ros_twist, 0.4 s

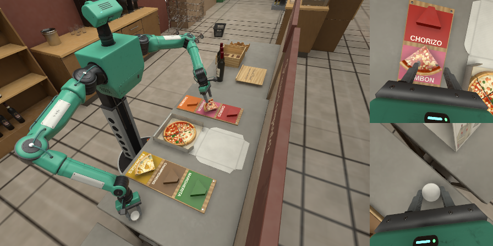R 510 -601 24, 27 -21 -94, -63 -77 0, 46. L 570 303 139, 34 1 -94, 0 -100 -1, 68. Base. Camera 916 -740 984, -34 62 -71, 90 43 -5

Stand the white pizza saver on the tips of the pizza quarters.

right_twist: {linear: {x: 0.000, y: 0.000, z: 0.063}, angular: {x: 0.00, y: 0.01, z: 0.00}}
right_gripper: {position: 0.043}
left_twist: {linear: {x: 0.003, y: 0.003, z: 0.001}, angular: {x: 0.00, y: 0.00, z: -0.02}}
left_gripper: {position: 0.071}
cmd_vel: {linear: {x: 0.000, y: 0.000}, angular: {z: 0.000}}
